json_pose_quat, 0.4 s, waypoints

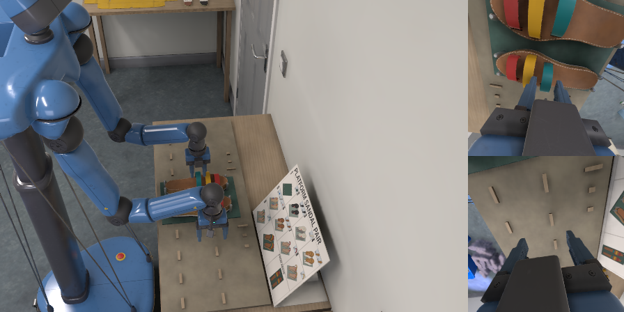R 496 -264 129, 0 0 -100, 100 0 0, 80. L 475 61 111, 0 0 -100, -100 -3 0, 37. Base. Camera 378 -1263 1526, 13 70 -70, 99 -14 4
{"right": {"position": [0.496, -0.264, 0.129], "rotation": [0.001, -0.707, -0.707, 0.001], "gripper": 0.080}, "left": {"position": [0.475, 0.061, 0.111], "rotation": [0.002, -0.717, 0.698, -0.001], "gripper": 0.037}, "base": [0.000, 0.000, 0.000]}

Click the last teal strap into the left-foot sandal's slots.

{"left": {"position": [0.481, 0.126, 0.136], "gripper": 0.080}}
